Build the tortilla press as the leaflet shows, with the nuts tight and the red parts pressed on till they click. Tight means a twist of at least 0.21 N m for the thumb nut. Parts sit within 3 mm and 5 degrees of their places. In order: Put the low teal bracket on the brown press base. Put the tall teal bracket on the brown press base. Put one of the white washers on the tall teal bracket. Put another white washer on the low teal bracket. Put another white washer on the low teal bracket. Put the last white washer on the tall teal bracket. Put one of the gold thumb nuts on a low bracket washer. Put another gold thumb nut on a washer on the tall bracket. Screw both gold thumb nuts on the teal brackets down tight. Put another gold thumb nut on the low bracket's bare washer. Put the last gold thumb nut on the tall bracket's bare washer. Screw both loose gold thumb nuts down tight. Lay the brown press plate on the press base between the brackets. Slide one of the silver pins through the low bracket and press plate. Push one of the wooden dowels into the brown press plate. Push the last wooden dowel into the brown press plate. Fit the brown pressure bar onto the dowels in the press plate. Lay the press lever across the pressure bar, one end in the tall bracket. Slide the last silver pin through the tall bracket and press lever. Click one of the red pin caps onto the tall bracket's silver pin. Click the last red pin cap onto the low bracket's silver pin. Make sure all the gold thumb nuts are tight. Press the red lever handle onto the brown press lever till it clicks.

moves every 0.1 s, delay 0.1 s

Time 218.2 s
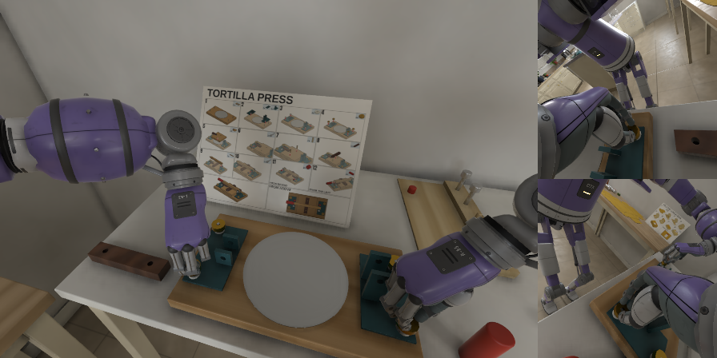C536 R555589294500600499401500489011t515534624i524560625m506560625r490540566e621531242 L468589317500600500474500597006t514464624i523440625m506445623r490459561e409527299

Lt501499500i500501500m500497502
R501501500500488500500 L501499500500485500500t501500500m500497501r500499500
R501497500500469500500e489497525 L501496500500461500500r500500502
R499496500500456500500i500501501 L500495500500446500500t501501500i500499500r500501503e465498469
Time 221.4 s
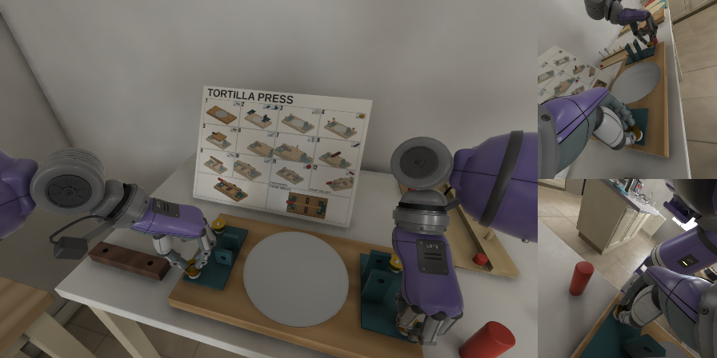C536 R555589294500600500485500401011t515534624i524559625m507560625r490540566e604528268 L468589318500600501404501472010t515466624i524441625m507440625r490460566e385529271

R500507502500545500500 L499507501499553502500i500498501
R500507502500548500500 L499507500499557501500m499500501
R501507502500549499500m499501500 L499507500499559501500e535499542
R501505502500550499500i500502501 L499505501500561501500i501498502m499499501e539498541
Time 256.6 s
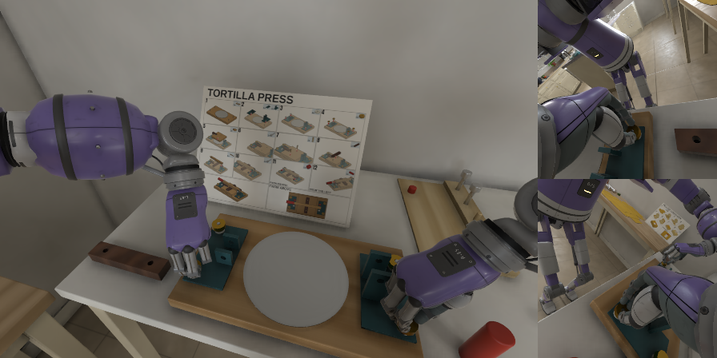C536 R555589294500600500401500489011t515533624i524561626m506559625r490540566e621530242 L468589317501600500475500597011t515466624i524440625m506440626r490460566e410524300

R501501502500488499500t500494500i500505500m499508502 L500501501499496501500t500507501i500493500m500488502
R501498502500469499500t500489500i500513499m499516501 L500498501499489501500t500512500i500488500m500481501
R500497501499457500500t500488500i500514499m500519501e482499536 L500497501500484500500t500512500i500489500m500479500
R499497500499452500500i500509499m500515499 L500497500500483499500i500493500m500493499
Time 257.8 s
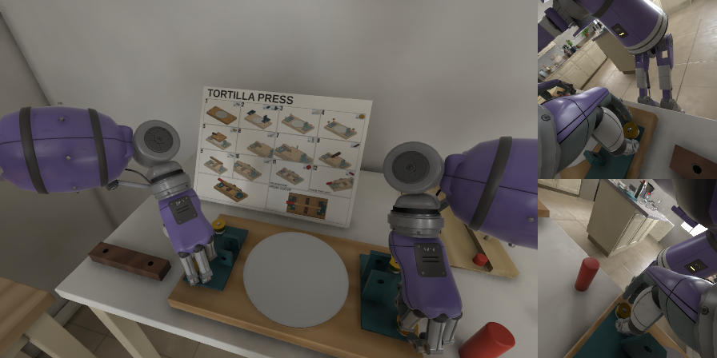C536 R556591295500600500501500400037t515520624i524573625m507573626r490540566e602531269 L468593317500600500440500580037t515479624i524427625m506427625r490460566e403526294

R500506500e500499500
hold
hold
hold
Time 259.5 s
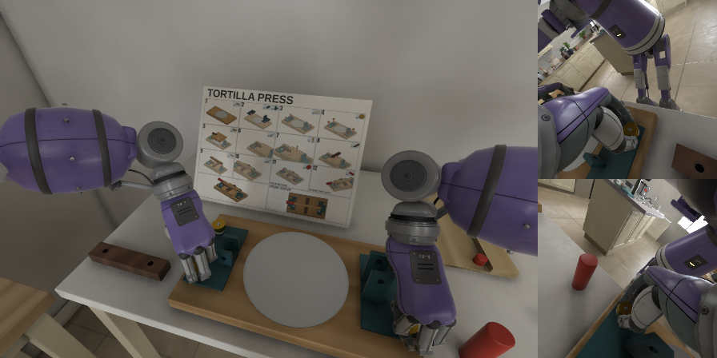C536 R555593294500600500494500400021t514528624i524564625m506563625r490540563e602532269 L469593317500600500445500583021t515473624i524436626m506438625r490460564e404527295

R500499500501517500500t504521494i498490497m499489496r500500497 L499500499500517500500t500479494i498512497m499509496r500500497
R499500500501517500500t506524492i498489496m499487495r500501497e508498491 L499500499500518500500t499476492i498513496m499510496
R499500500500518500500t508525492m499486494 L499500499500518500500t499474491i498514495m499510495r500499497
R499499500500517500500t510525492r500501497 L499500499500517500500
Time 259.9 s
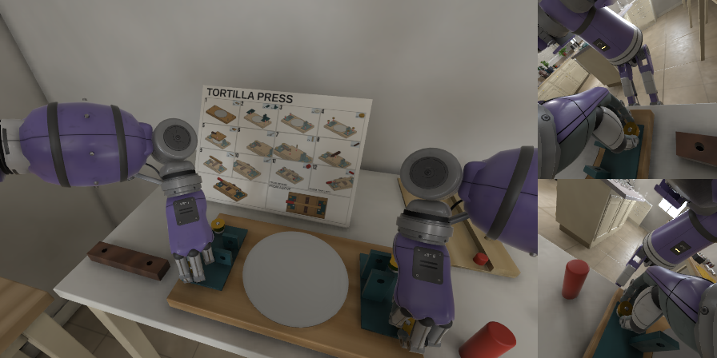C536 R555593294500600500471500404020t510528624i524562625m506564626r490541560e605532266 L468592317500600500466500594020t517473624i524436626m505439625r490460561e408526299

R499499500500517500500 L499500500500517500500r500499497
R498500500500518500500 L499500500500518501500t498474491m501509496e511497507
R498500501500518501500t512525491r500501499 L498500500500517501500
R499499501500518501500e509499488 L498500500500517500500t495475491r500499498
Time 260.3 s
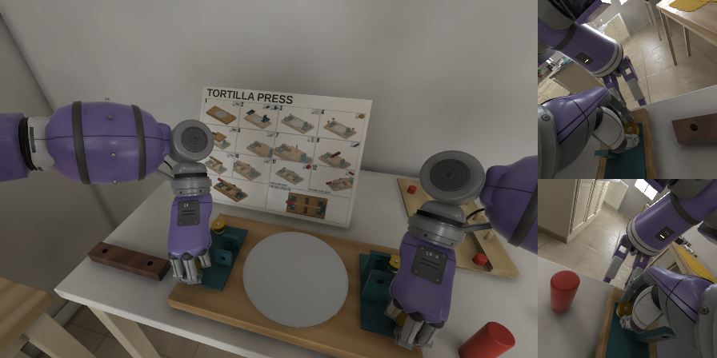C536 R555593294500600500447500415020t510528624i525562625m507564626r490542557e609533262 L468593317500600500491500600019t519472624i524436625m505440625r490458557e413526302

R498499501500517500500t513525491i497490497r500501499 L498500500500518500500
R498500501500518500500 L498500500500518500500
R497500501501517500500 L498500500500517500500t493475491r500499500
R497499502501511500500t509524492m498484493 L497500500500510500500
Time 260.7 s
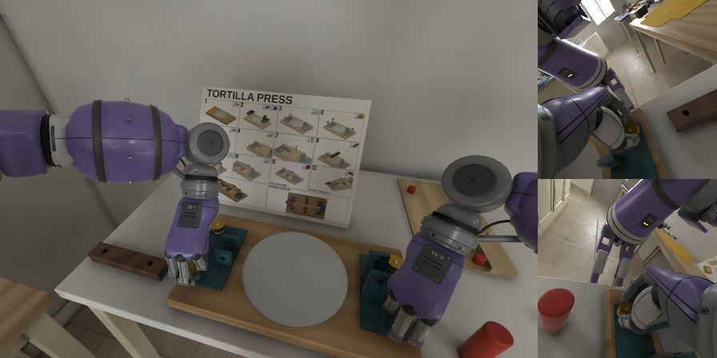C536 R555593294500600499427499431020t514529624i525561625m507565626r490543556e612533257 L468593317500600500517500599019t520472624i524436625m505440625r490457556e417526305

Lt491475491i498515495m500508496
hold
Lt490475491
Rt507519494i498493497m500488495 Lt495482494i498511497m501506497
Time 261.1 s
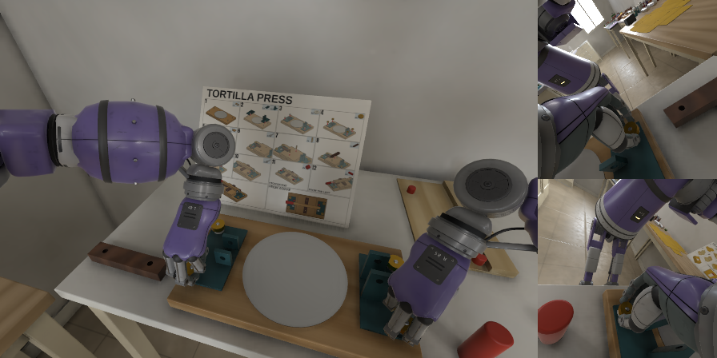C536 R555593294500600499421500438020t514528624i525561625m505565626r490543556e614533255 L468593317500600500525500597019t520472624i525436625m505440625r490457556e418526305

R497500502501498500500t502506499i499498500m500496499 L498500500500498501500t497494498i499503499m501502499
R497500502501494500500t500499500i500501500m500501500 L498500500500495501500t500501500i500499500m500499500
R498500502500491500500t500499500i500501500m500501500 L498500501500492500500t500501500i500498500
R499500501500487500500t499499500i500501500m500502500e493497511 L498500501500487500500t500501500i500498500m500498500e493498496
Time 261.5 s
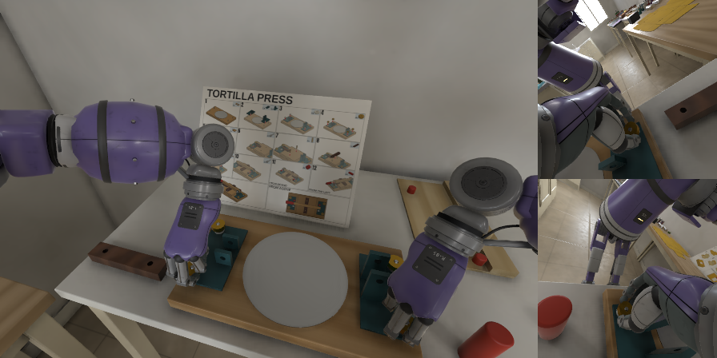C536 R554593294500600500425500434023t515526624i525563625m506566626r490543556e613533256 L468593317500600500520500598022t521474624i525435625m505439625r490457556e418526305

R499500500500472500500t499498500i500501500m500503500 L498500500500472500500t500502500i500498500m500497500
R499500500500457500500t499495500i499506500m500506500r500499502e478497528 L499500500500457500500t499505500i500495500m500492500r500501501e473501483
R499500500500450500500t500494500i499508500r500499505 L499500500500450499500t496506500i499495500m501489500r500501505
R501500500500451499500t500496500i499507500r500499505 L500500501500451499500t495504500m501492500r500501505
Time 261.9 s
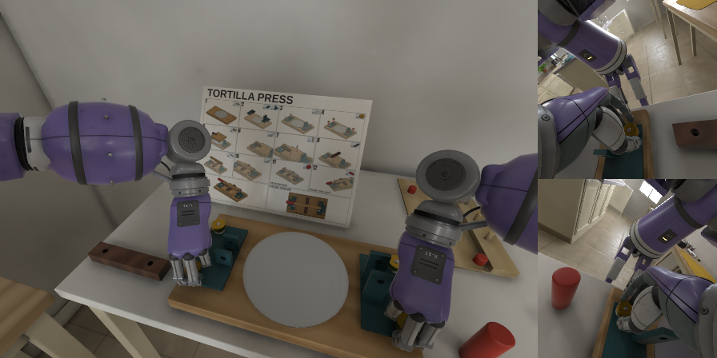C536 R554593294499600500464500407031t514523624i525567625m506571626r490542557e608532263 L468593317499600500473500596030t520477624i525431625m505434625r490457556e412526301

R501500500500470499500t501500500r500499505 L501500500500470500500t496500500r500501505
Ri499501500m501500499r500499505 L501499500500488500500m501500500r500501505
R501500500500498500500r500499505 Lr500501504
Lt499499500r500501503
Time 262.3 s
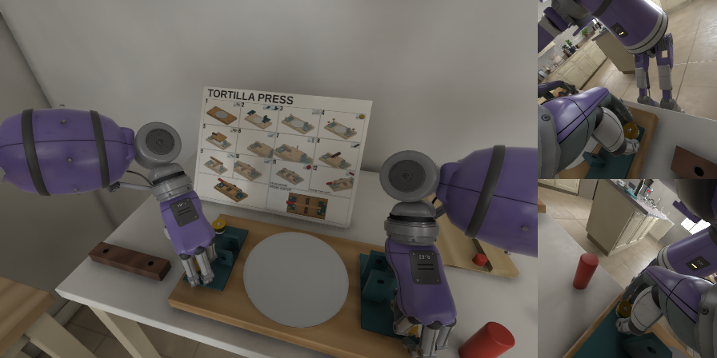C536 R555593294500600500499500400036t515521624i524572625m506572625r490541564e602532270 L468593317500600500440500580036t516479624i524428625m506428625r490459563e403527294

Rt500503500i500497500m500497500 Lt499497500i500503500m500502501r500501502
Rt500505500i500495500m500495500 Lt499495500i500505500m500504501
R501501500i500495500 L500501500t500495500i500505500m500505500
Rt500504500i500495500m500495500 Lt500495500i500506500m500506500
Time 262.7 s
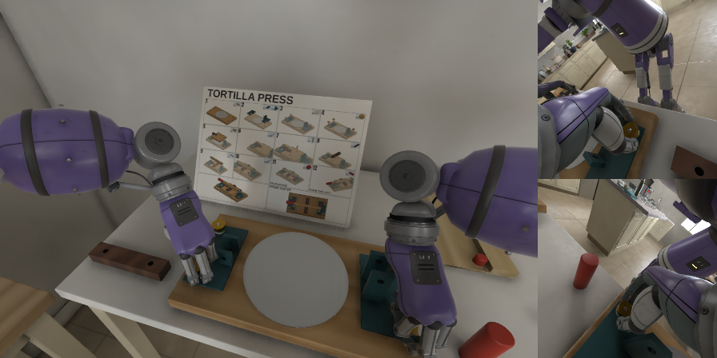C536 R555593294500600500500500400029t515525624i523569625m507569625r490540566e602532270 L468593317500600500440500580030t515476624i524432626m506431626r490460566e403527294

Rt500504500i500495500m500495500 Lt500501500i500506500m500506500
Rt500499500i500495500m500495500 Lt500501500i500506500m500505500
Rt500501500i500499500m500499500 L500500500500501500500t500498500i500502500m500501500
R500500500500501500500t501511497i499496498m499496498r500500499e500496501 Lt501487497i499504498m500504498r500500499
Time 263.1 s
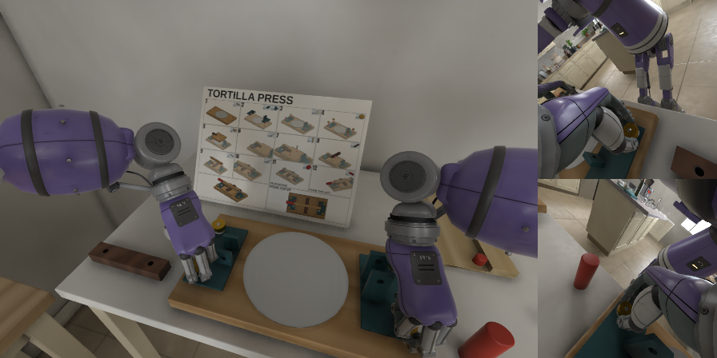C536 R555593294500600500500500400024t515526625i524564626m507565626r490540566e602533270 L468593317500600500440500580025t515476625i524437626m506436626r490460566e403527294

Rt502521494i499492497m499492496r500500497 Lt502477494i498508497m500508496r500500497e501496501
Rt503527491i499488496m499488495 Lt503472490i498513495m499512494
R500500500500501500500t503525491r500500497 L500500500500501500500t503474491r500500497
R499500499500507500500m500487495r500500497 L500500499500507500500t502474491i498514495m499513494r500500497
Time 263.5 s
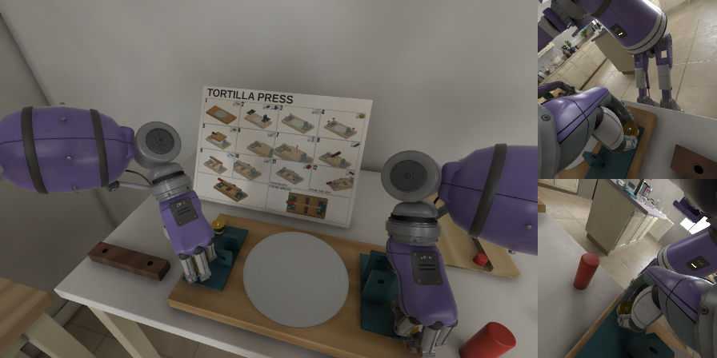C536 R555593294500600500499500400021t515529624i524563625m506565625r490540563e602531269 L468593317500600500441500581021t515472624i524437625m506436625r490460563e403526294

R499499499500513500500 L500499499500513500500m500513495
R500499499500516500500r500500497 L500499499500516500500m500512495r500500497
R499500500500517500500r500501497 L500500499500517500500
R499499500500517500500 L499500499500517500500t499474491i497513496r500499497
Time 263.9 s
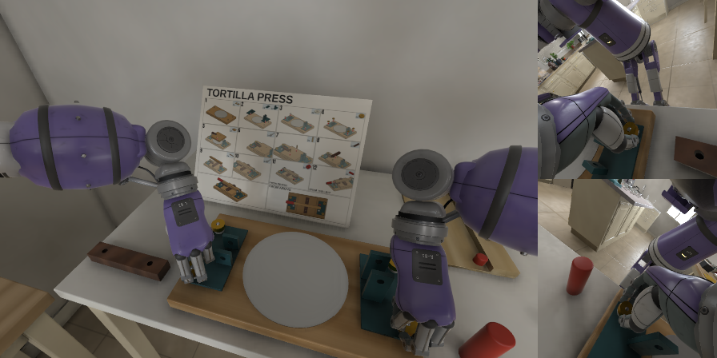C536 R555593294500600500480500402020t512529624i525562625m507565625r490541560e604532267 L468593317500600500457500590020t518472624i525437625m505438625r490460560e406526297

R499499500500518500500t507525492i497490497r500501498 L499500499500517500500
R498499500500518500500 L499500499500518500500t495474491m501509496r500499498e513497509
R498499500500518501500t510524492r500501498 L499500499499518500500
R497500500500518501500t512524491i497489496 L499500500500517500500t492474491r500499499
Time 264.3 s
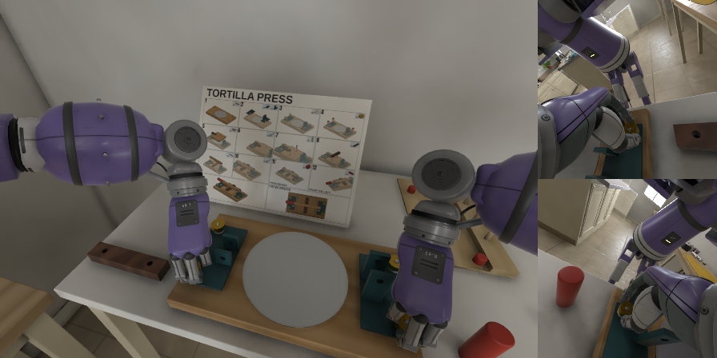C536 R555593294500600500456500410020t509529623i525563625m507565625r490542557e607533264 L468593317500600500482500598020t522472624i523436626m506439624r490459557e410526300

R499500500501518500500e509497489 L498500500500518500500t490474491i499515495
R499499500501518500500t513525492i497488496r500501499 L498500499500519501500
R499499500500517500500 L497500499500518501500t488474491r500499499
R499499500500517500500t516525492 L496500500500518501500m500506498
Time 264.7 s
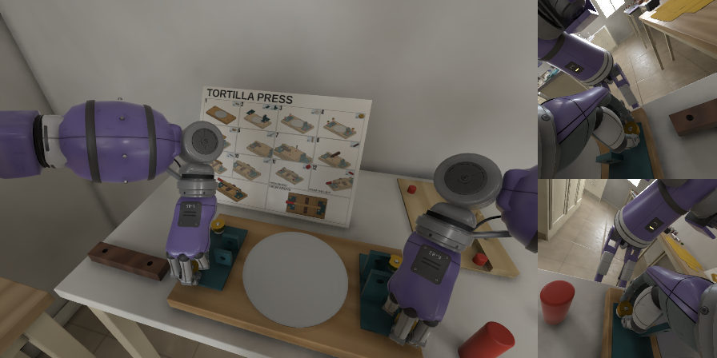C536 R554593294500600500434500425019t508530623i525562625m507564625r490543556e611532259 L468593317500600500507500600019t518472625i524436626m506440624r490458556e415526304

R499499500500517500500t518525491 L496500500500517500500e508495504
R499500500500512500500 L496500500500511500500e506496503
R500500500t520525491
L497500500
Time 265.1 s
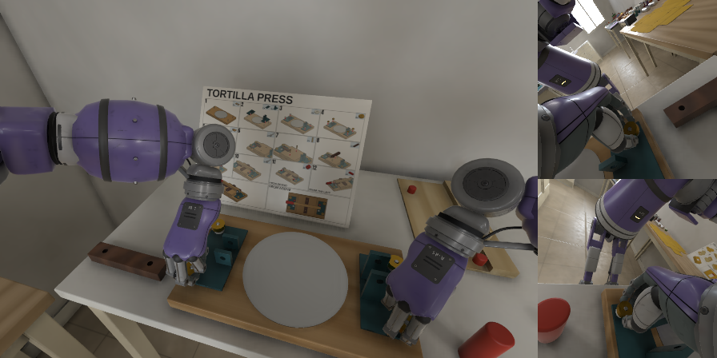C536 R554593294500600500422500438018t507530623i525563625m507564625r490543555e614533255 L468593317501600499525500597019t517472625i525436626m505440625r490457556e418525305

Rt520525491i496487495
Rt515519494i497490496m499491496 Lt495481494i497512497m501505498
R500500499500498500500t506506499i499496499m500497499 L497500500500498501500t498493498i499504499m500502499
R500500499500495500500t500499500i501500500m500501500 L497500500500495501500t500501500i500499500m500499500
R500499499500492500500t500499500i500501500m501502500 L497500500501492500500t500501500
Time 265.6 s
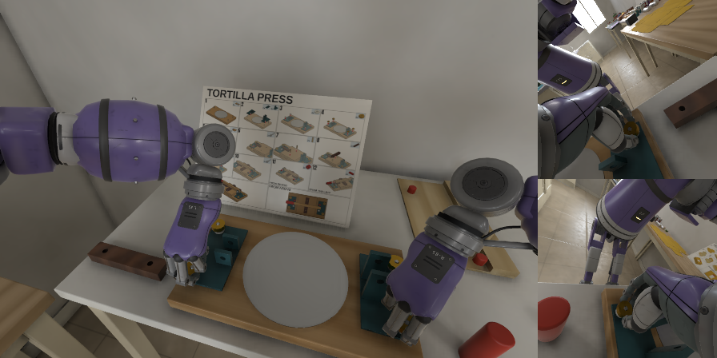C536 R554593294500600500424500435020t506529623i526563625m506564625r490543555e613533256 L468593317500600499522501598021t517473625i525435626m505440625r490457556e418525305

R501500499501487500500t501498500i500502500m500502500 L497500500501487500500t500502500i500498500m500498500
R501500500501472500500t501498500i499503500m500502500e487497518 L498500500500472500500t500502500i500498500m500498500
R500500500500457500500t503495500i500506500m500506500r500499502 L499500500500457500500t500504500i500494500m500492500r500501502
R499499500500450499500t505494501i499507500m500507500r500499505e475497530 L499500501500449500500t499506499i499494499m501489500r500501505e469501478
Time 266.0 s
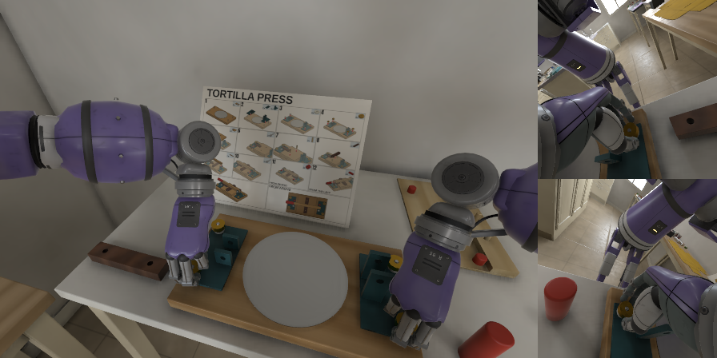C536 R555593294499600501448500414025t507526623i525566625m506567625r490543555e610533260 L468593317500600500491500600027t516476625i525433626m505437625r490457556e414526303

R500500500500454499500t506496501i499505500m500505500r500499506 L500500501500452500500m501492500r500503506
R501500500500471499500t505498501m500501500r500499505 L501499500500470500500t499500500i499499500r500502506
Rt504500500r500499505 Li499500500r500501505
R500500500r500499504 L501500500500498499500r500500504
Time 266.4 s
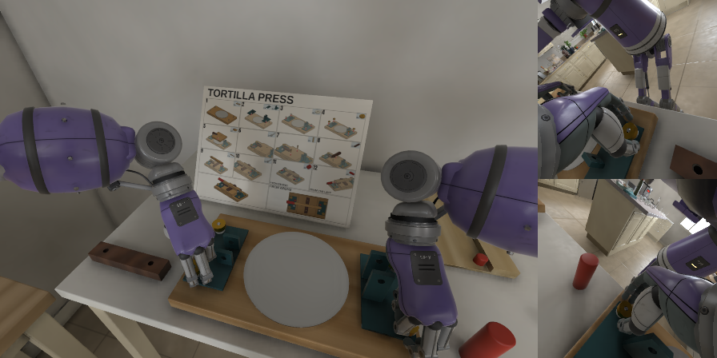C536 R555593294500600500500500400035t513521624i524572625m506572625r490542562e602532269 L468593317499600500441500580038t516480624i524428625m506428625r490460563e403526295

Rr500499503
Rr500499502
Lm501500500
hold
Rt500504500i500496500m500495500 L500500501t500494500i500505500m500504500
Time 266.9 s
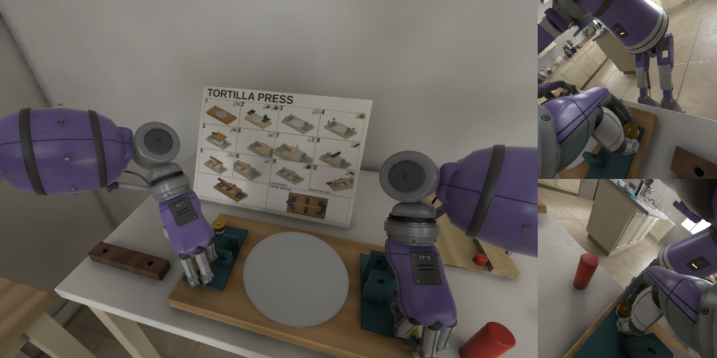C536 R555593294500600500500500400035t515522624i524572625m506572625r490540566e602532270 L468593317500600500440500580036t515479625i524428625m506428625r490460566e402526294

hold
Ri500495500m500495500 Li500505500m500504500
R501500500t500503500i500495500m500495500 Li500505500m500504500
Rt500503500i500495500m500495500 L500500500500501500500t500500499i500505500m500504500
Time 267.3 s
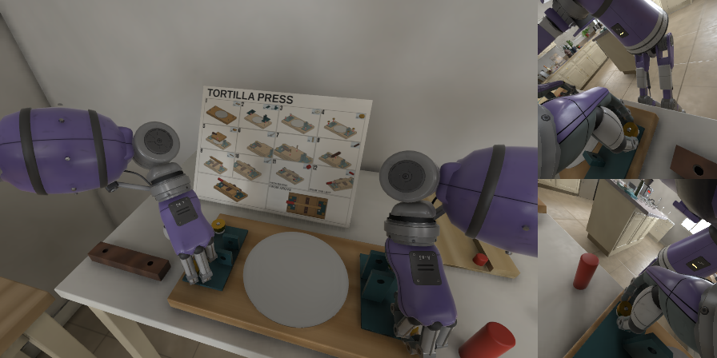C536 R555593294500600500499500400027t515525624i524567625m506566625r490540566e602532270 L468593317500600500440500580027t515474625i524433625m506432625r490460566e402526294

Rt500499500i500495500m499500500 Li500501500m500504500
R500500500500501500500i499495500m500501500 Li500499500m500504501
Rt501505499i499498499m500497499 Lt500498500i500502500m500499500
Rt502515497i499494498m500492498r500500498 Lt500489498i499507498m500503498r500500499
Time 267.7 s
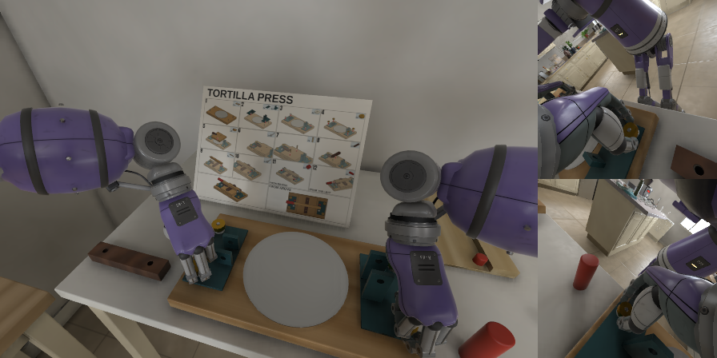C536 R555593294500600500499500400025t514525624i524563626m506566625r490540566e602532269 L468593317500600500441500581026t515475624i524434626m506436626r490460566e403526294

Rt502516496m500492497r500500497 Lt501481495i498511497m500507496r500500497
R500500501500504500500t502516496i499492498m500491497 L499500500500504500500t501486497i499508498m500507498
R500500500500510500500t501517495i498492497r500500497 L500500500500510500500t501485496i499509498m500507498r500500497
R500500500500514500500m499490496r500500497e506498494 L500500500500515501500t501484495i499510497m500508497r500500497
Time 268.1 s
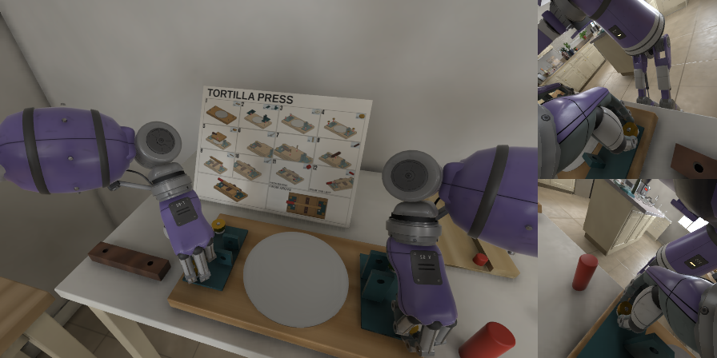C536 R555593294500600500494500400021t515527624i524562625m507565625r490540563e602532269 L468593317500600500444500583022t516473624i524436626m506436625r490460563e403526295

R499500500500516501500t503519494i498491497m499489495 L499500500500517500500t501481494m500509496
R498500501500517501500t505522493i498490497m499487495r500500497 L499500500500517500500t500479493i498511496m499509496r500500497
R498500501500518500500t507524492i498489496m499486494 L499500500500517500500t499477492i498512496m499510496r500499497
R498500501500518500500r500501497 L499500499500517500500t497477492e511497508
